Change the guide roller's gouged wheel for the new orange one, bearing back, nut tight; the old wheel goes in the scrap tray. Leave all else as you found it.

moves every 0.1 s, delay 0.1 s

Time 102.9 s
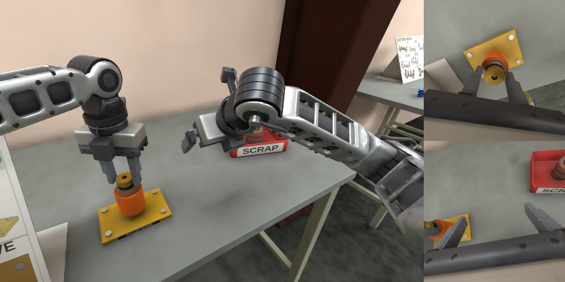C532 R497565352468572561589500546110e578559322 L453578333500600500599500490043e422524268

L500500500500478500500
L500500500500458500500e501496500
L500500500500448500500
L500500500500446500500
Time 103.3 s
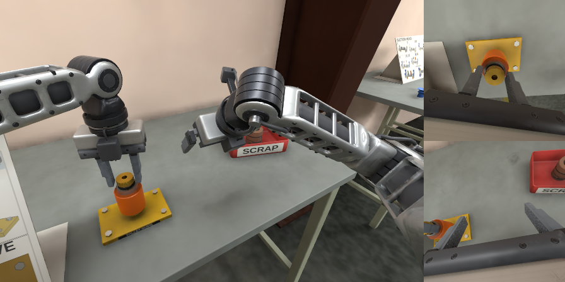C532 R497565352468572561589500546110e578559322 L453578333500600500592500540043e422524268

L500500500500447500500e501495499
L500500500500447500500
L501499500500446500500
L501500500500446500500
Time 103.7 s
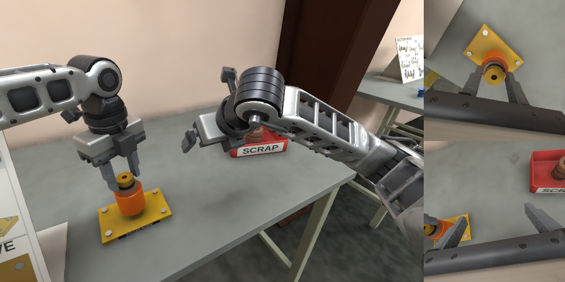C532 R497565352468572561589500546110e578559322 L453578333500600500535500594043e422522268

L500500500500447500500e502494500
L500500500500447500500
L500500500500447500500
L500500500500446500500
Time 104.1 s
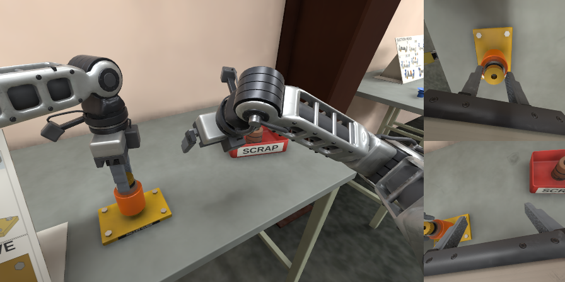C532 R497565352468572561589500546110e578559322 L453578333500600500458500591043e423521267

L499500500500446500500e501494499
L499500500500447500500
L500500500500447500500
L500500500500446500500e502495499
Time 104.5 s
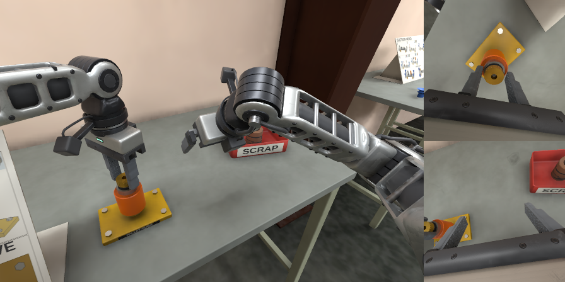C532 R497565352468572561589500546110e578559322 L453578333500600500406500533043e423519267

L500500500500446500500
L500500500500447500500
L500500500500447500500e503493499
L500499500500447500500
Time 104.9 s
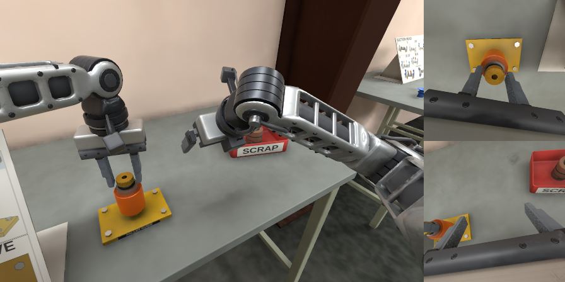C532 R497565352468572561589500546110e578559322 L453578333500600500406500465043e424518267

L500499500500447500500
L500500500500446500500e503494499
L500500500500446500500
L501500500500447500500
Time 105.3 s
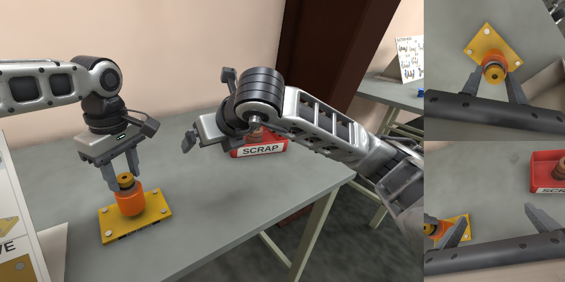C532 R497565352468572561589500546110e578559322 L453578333500600500470500405043e426514267

L500501500501447500500e503493499
L500500500501450500500
L500499499500469500500
L500500500500489500500
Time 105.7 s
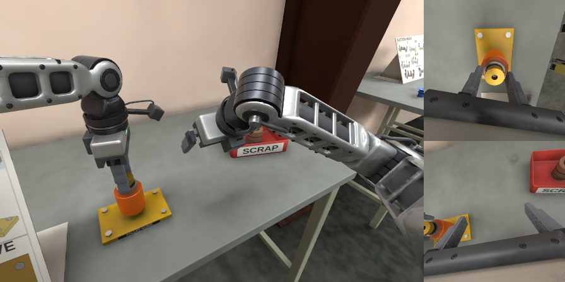C532 R497565352468572561589500546110e578559322 L453578333500600500534500406043e427512266

L499500500500498500500
L500500500500500500460
L500500500500500500460
L500500500500500500468
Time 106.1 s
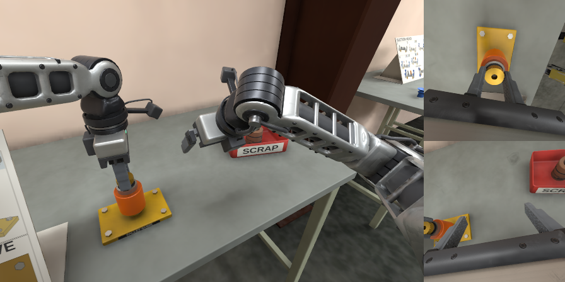C532 R497565352468572561589500546110e578559322 L453578333500600500536500407032e427512266

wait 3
L500500500500524500500
L500500500500547500500e498504501
L500500500500555500500
L500500500500555500500
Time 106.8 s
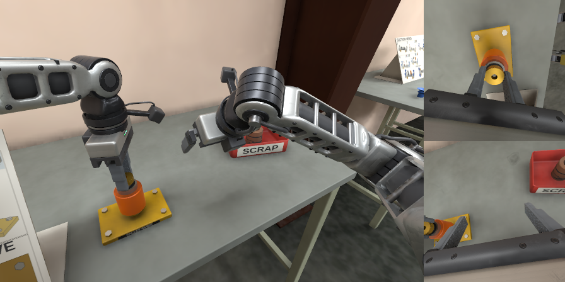C532 R497565352468572561589500546110e578559322 L453578333500600500493500400032e426513266

L500500500500556500500e497506501
L500500500500556500500
L500500500500556500500
L500500500500556500500e498505501
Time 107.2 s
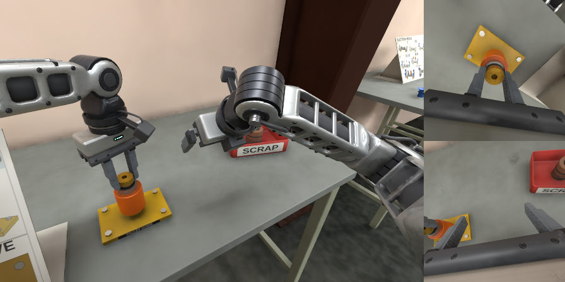C532 R497565352468572561589500546110e578559322 L453578333500600500422500438032e424516267

L500500500500556500500
L500500500500556500500
L500500500500556500500e499504501
L500500500500556500500
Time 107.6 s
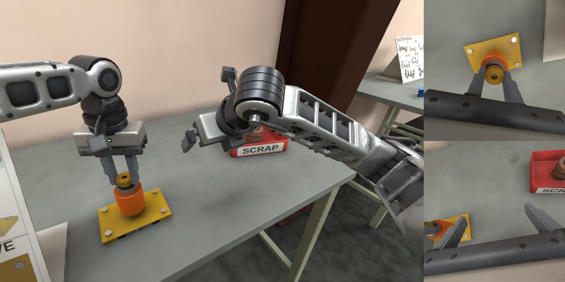C532 R497565352468572561589500546110e578559322 L453578333500600500401500516032e423518267

L500500500500556500500
L500500500500556500500e499503501
L500500500500556500500
L500500500500556500500
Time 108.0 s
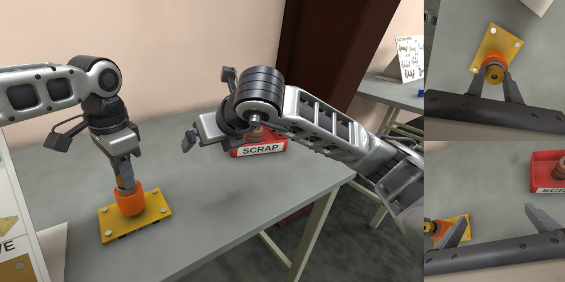C532 R497565352468572561589500546110e578559322 L453578333500600500446500584032e422521267

L500500500500556500500e499504500
L500500500500556500500
L500500500500556500500
L500500500500556500500e500503501
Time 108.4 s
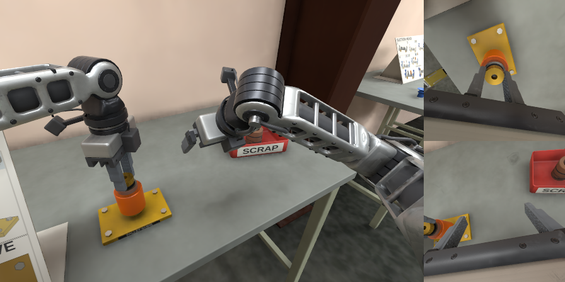C532 R497565352468572561589500546110e578559322 L453578333500600500526500597032e422523268

L500500500500557500500
L500500501500557500500e500500499
L500500501500556500500
L500500501500553500500
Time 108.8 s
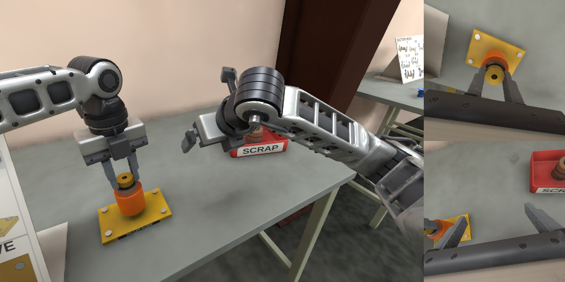C532 R497565352468572561589500546110e578559322 L453578333500600500589500545032e422524268

L500500501500542500500
L500500501500529500511
L500500501500515500500
L500500500500505500500
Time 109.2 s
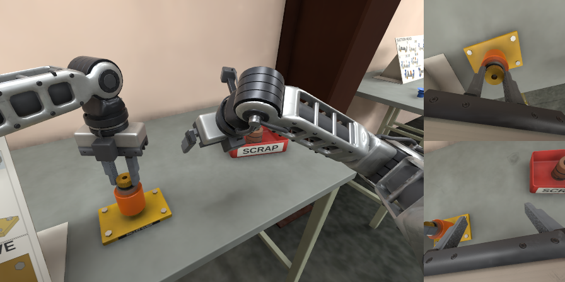C532 R497565352468572561589500546110e578559322 L453578333500600500600500492043e422525268

hold
L500500500500496500500
L500500500500478500500e500496499
L500500500500458500500
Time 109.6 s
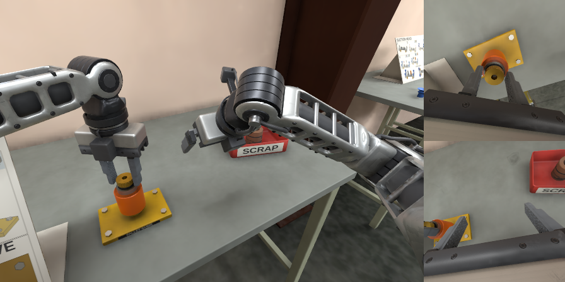C532 R497565352468572561589500546110e578559322 L453578333500600500600500496043e422525268

L500500500500449500500
L500501500500447500500e501496499
L500500500500447500500
L500499500500447500500
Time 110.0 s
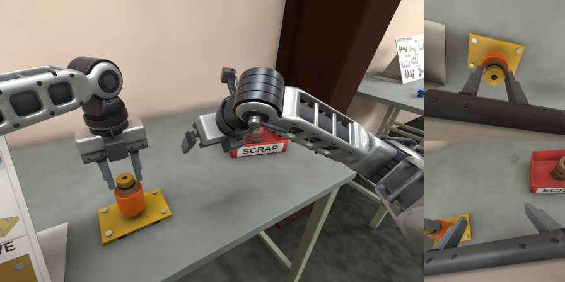C532 R497565352468572561589500546110e578559322 L453578333500600500576500565043e422523268

L500500500500446500500e500497499
L500501500500446500500
L500500500500447500500e501495499
L501500500500447500500
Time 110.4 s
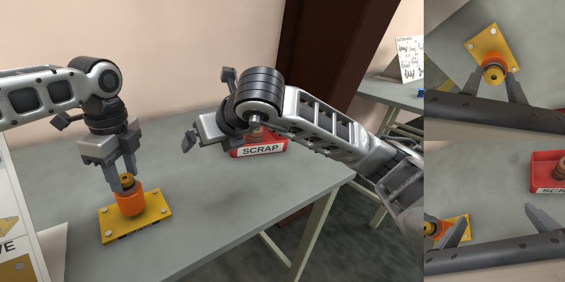C532 R497565352468572561589500546110e578559322 L453578333500600500506500600043e422522267

L500499500500447500500
L500500499500447500500e501495500
L499500500500447500500
L500500500500447500500
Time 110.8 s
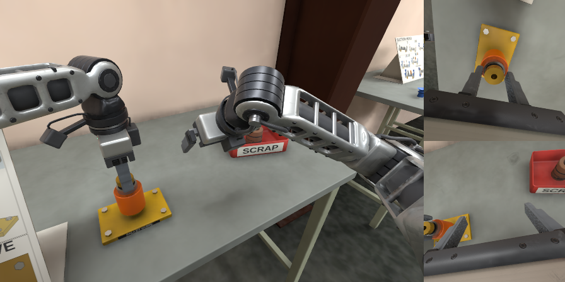C532 R497565352468572561589500546110e578559322 L453578333500600500433500575043e423520267

L500500500500447500500e502495499
L500500500500447500500
L500500500500446500500
L500500500500446500500e502494499
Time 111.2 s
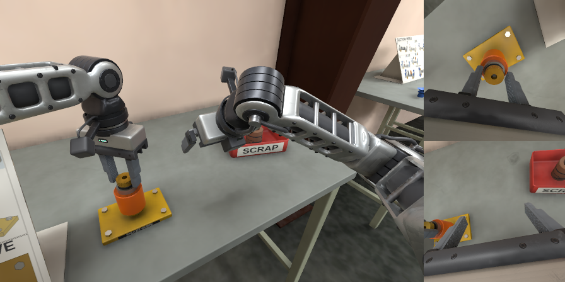C532 R497565352468572561589500546110e578559322 L453578333500600500400500505043e424518267

L500500500500447500500
L500499500500447500500
L500500500500447500500e503494499
L500500500500447500500
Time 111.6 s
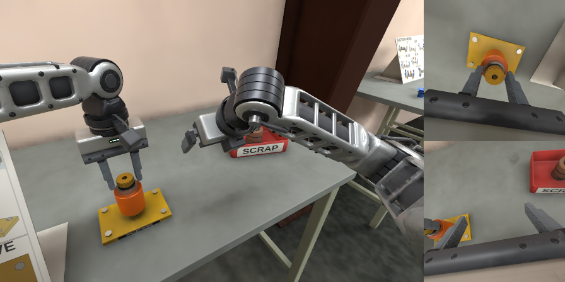C532 R497565352468572561589500546110e578559322 L453578333500600500427500432043e425516267

L500500500501447500500
L500500500501450500500e503492499
L500500500500469500500
L501500500500489500500
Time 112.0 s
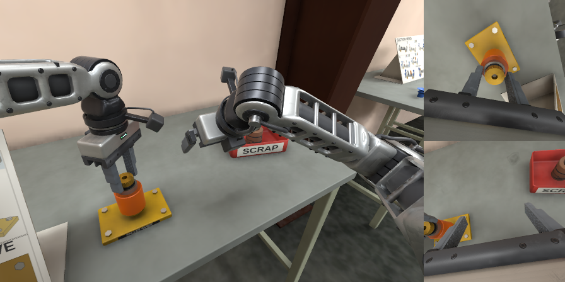C532 R497565352468572561589500546110e578559322 L453578333500600500491500400043e426513267

hold
L499500500500500500460
L499500500500500500460
L500500501500500500467
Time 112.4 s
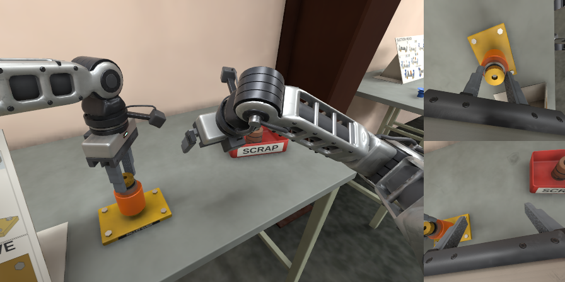C532 R497565352468572561589500546110e578559322 L453578333500600500495500400032e426513267

hold
hold
hold
L500500500500523500500
L500500500500546500500
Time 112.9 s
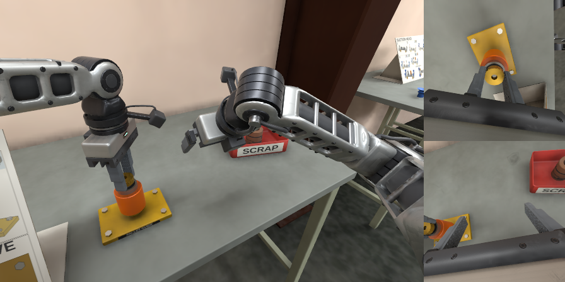C532 R497565352468572561589500546110e578559322 L453578333500600500483500401032e426514267

L500500500500555500500e497506501
L500500500500556500500
L500500501500556500500e498505501
L500500501500556500500
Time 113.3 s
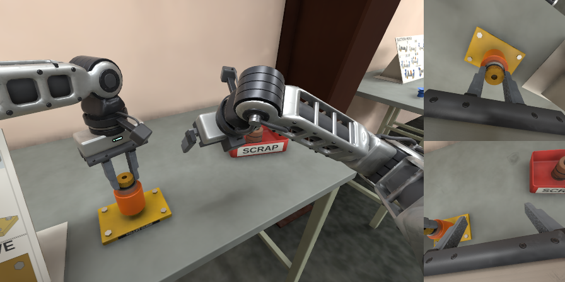C532 R497565352468572561589500546110e578559322 L453578333500600500416500446032e424516267

L500500501500555500500
L500500501500555500500e499504501
L500500501500556500500
L500500501500556500500
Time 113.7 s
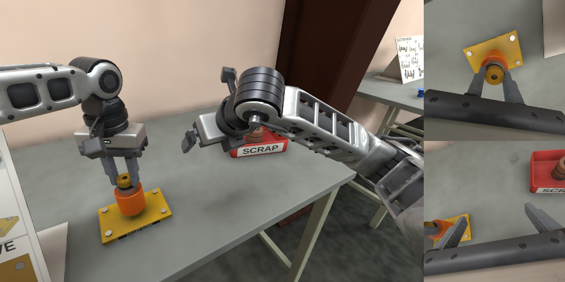C532 R497565352468572561589500546110e578559322 L453578333500600500403500525032e423519267

L500500501500555500500e499504500
L500500501500555500500
L500500501500556500500
L500500501500556500500e500503501
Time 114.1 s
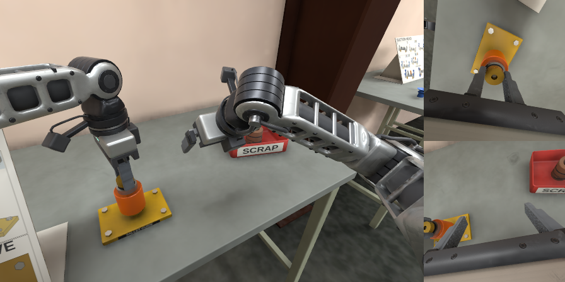C532 R497565352468572561589500546110e578559322 L453578333500600500453500588032e422521267

L500500500500555500500
L500500500500555500500
L500500500500556500500e500503501
L500500500500556500500
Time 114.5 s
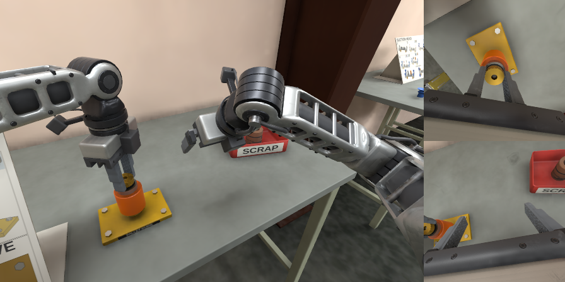C532 R497565352468572561589500546110e578559322 L453578333500600500533500594032e422523267

L500500500500556500500
L500500500500555500500e500502501
L500500500500552500500
L500500500500548500500
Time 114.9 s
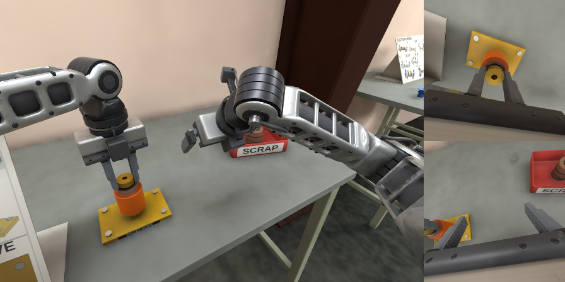C532 R497565352468572561589500546110e578559322 L453579333500600500591500542032e422524268

L500500500500544500500
L500500500500538500500
L500500500500524500500e501498500
L500500500500510500500
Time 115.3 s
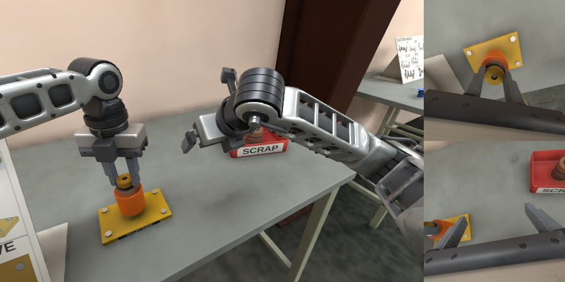C532 R497565352468572561589500546110e578559322 L453578333500600500600500492033e422525268

hold
hold
L500500500500501500517
hold
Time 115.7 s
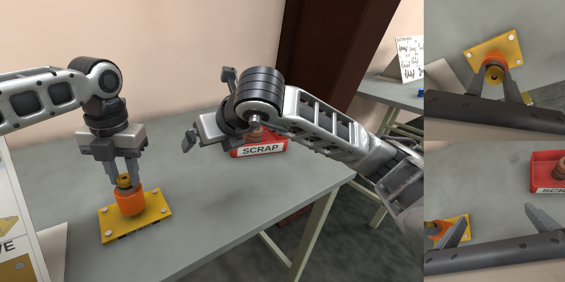C532 R497565352468572561589500546110e578559322 L453578333500600500599500490048e422524268

hold
hold
L500499500500500500507
L500493500
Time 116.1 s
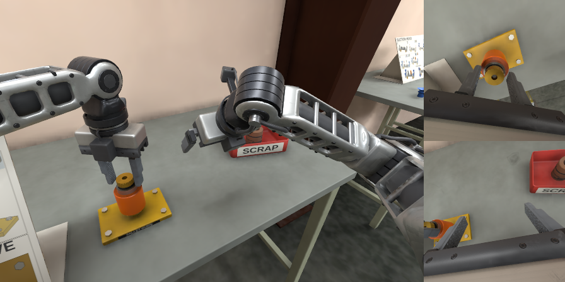C532 R497565352468572561589500546110e578559322 L453578333500600500599500489057e422524268

L500485499500500500518
L502473494501500498500
L503466488503500496500
L504474476506500491500
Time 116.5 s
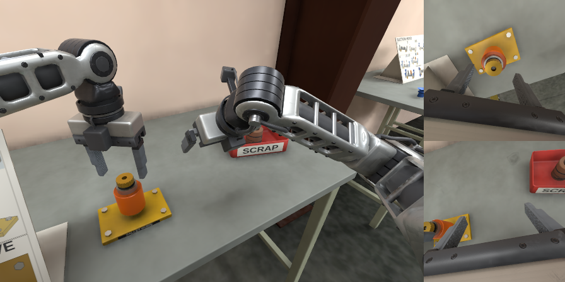C532 R497565352468572561589500546110e578559322 L454568330503600502599497489075e419520265

L506487465509500487505e450498469
L504495460510499485500e447504462
L502496460510500484507
L500495461510500483500
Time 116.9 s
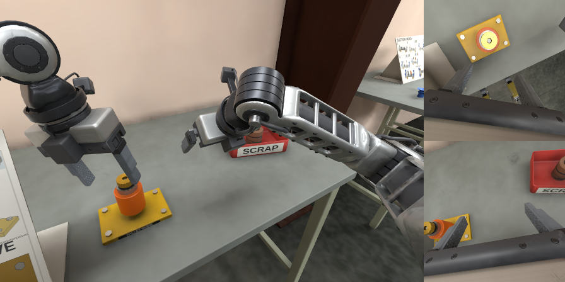C532 R497565352468572561589500546110e578559322 L456564314523596517597479488087e398521250

L497495461510500484510
L493495462510500484500
L491495464510500484510
L489495468509501484500
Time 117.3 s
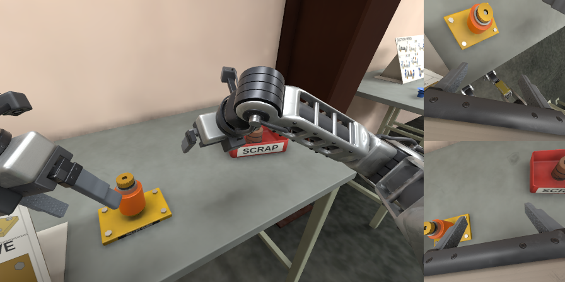C532 R497565352468572561589500546110e578559322 L453561298544584531590459483107e382530228

L488495471508501486503e483516447
L490496479506500490500e490510459
L494497487504500494500
L497499494
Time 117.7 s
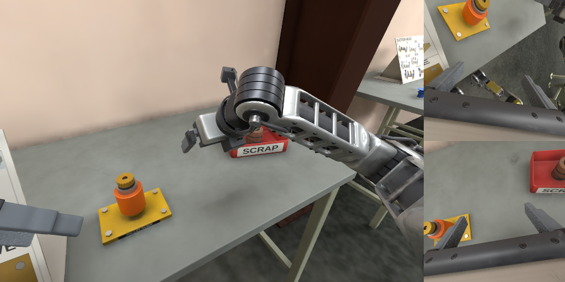C532 R497565352468572561589500546110e578559322 L449559289556573539582448478110e377535210

L499500498500500499500
hold
hold
hold
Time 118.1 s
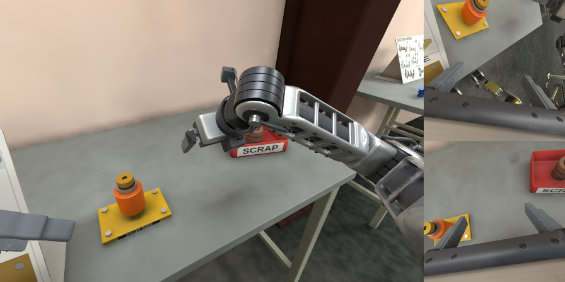C532 R497565352468572561589500546110e578559322 L449559288557572539582447478110e377536209

hold
hold
hold
hold
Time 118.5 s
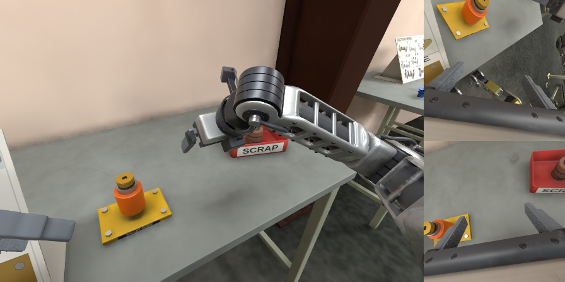C532 R497565352468572561589500546110e578559322 L449559288557572539582447478110e377536209

hold
hold
hold
hold
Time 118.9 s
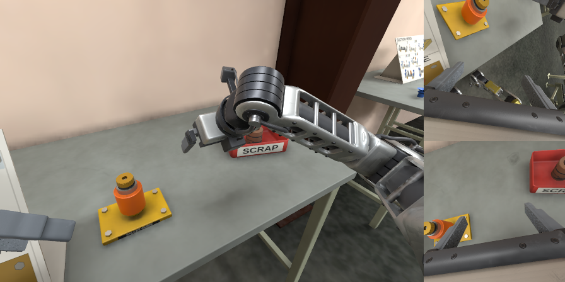C532 R497565352468572561589500546110e578559322 L449559288557572539582447478110e377536209

done
